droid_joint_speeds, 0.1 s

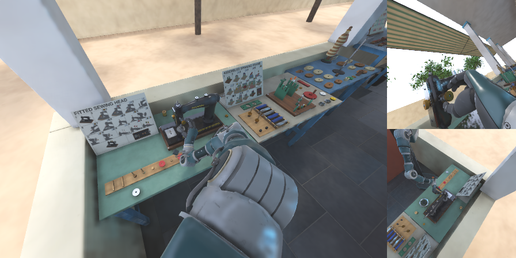R joints 17 51 -72 70 -52 -108 -167, 444 -500 186, 86 -51 0, -38 -64 67, 34, tips 15 23 125, 24 71 125, 7 71 125, -10 40 66, -21 39 60. Torso joints 839. Base. Head -57 50. Camera 94 -70 795, 35 -53 -77, -84 -55 0

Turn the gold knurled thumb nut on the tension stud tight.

[-0.01, -0.01, 0.03, 0.01, 0.04, 0.03, 0.06, 0.75, 0.000, 0.025, 0.000, 0.000, -0.025, 0.000, 0.000, -0.020, 0.000, 0.000, 0.000, 0.000, 0.000, 0.000, 0.000, 0.000, 0.000, 0.000, 0.00, 0.00, 0.00]
